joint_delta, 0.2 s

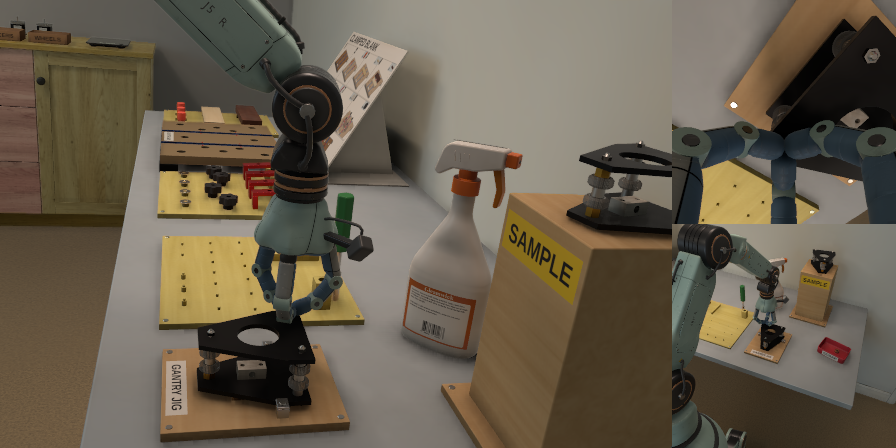R joints 19 24 96 5 49 161, 468 -165 69, 0 0 -100, -100 5 0, 2, tips 0 -9 133, 8 5 133, -8 4 133. Torso joints 156. Base. Camera 204 -803 440, 41 84 -34, 91 -40 10

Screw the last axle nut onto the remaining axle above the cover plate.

R500501500500499549502t500498500i502502500m498502500 B500500500
